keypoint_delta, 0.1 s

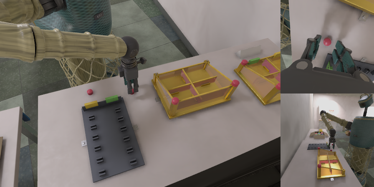R -53 680 530, 0 100 -1, 31 -1 -95, 47. Base. Camera 736, -1 82 58, 100 1 0

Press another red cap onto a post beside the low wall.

R501508500 B500500500
